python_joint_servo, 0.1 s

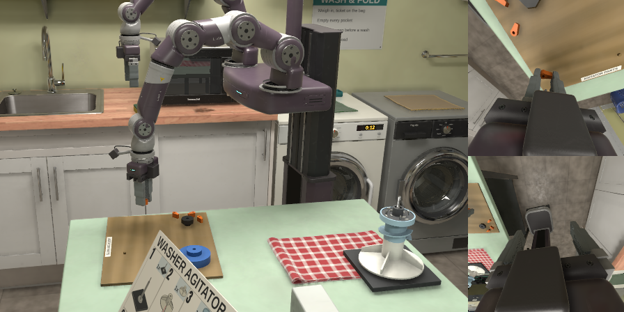R joints -3 20 19 96 0 45 3, 459 -167 356, 0 0 -100, 0 -100 0, 94. L joints 4 63 22 75 0 20 132, 494 220 85, 1 0 -100, 69 72 1, 23. Torso joints 933. Base. Camera 734 1714 761, -31 -89 -34, -95 32 2
right.servo_j([-0.056, 0.342, 0.340, 1.674, -0.006, 0.782, 0.060])
right.gripper.move(0.094)
left.servo_j([0.074, 1.092, 0.381, 1.305, 0.005, 0.353, 2.303])
left.gripper.move(0.023)
torso.move(0.933)
base.move(0.000, 0.000, 0.000)

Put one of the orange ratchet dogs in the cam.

right.servo_j([-0.056, 0.342, 0.340, 1.673, -0.006, 0.781, 0.061])
left.servo_j([0.163, 0.958, 0.463, 1.472, 0.003, 0.249, 2.140])
left.gripper.move(0.000)
